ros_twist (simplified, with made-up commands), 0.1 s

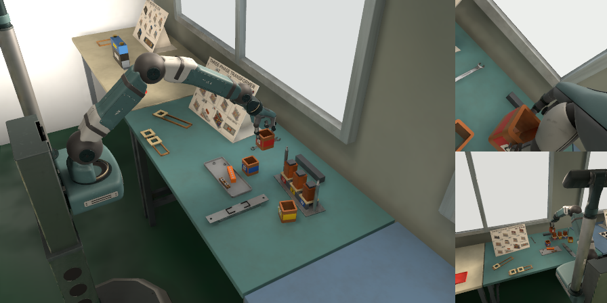R 735 -68 1079, 0 -7 -100, 100 -2 0, 35, tips 15 12 124, 15 79 125, 6 45 63. Base. Camera -70 -1201 1994, 39 71 -59, 87 -49 -1

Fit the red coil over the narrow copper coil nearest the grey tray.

twist: {linear: {x: 0.162, y: -0.163, z: 0.081}, angular: {x: -0.01, y: 0.00, z: -0.20}}
gripper: {position: 0.020}
thumb: {thumb_x: 0.000, thumb_y: 0.000, thumb_z: 0.000}
index: {index_x: 0.000, index_y: 0.000, index_z: 0.000}
middle: {middle_x: 0.000, middle_y: 0.000, middle_z: 0.000}
cmd_vel: {linear: {x: 0.000, y: 0.000}, angular: {z: 0.00}}
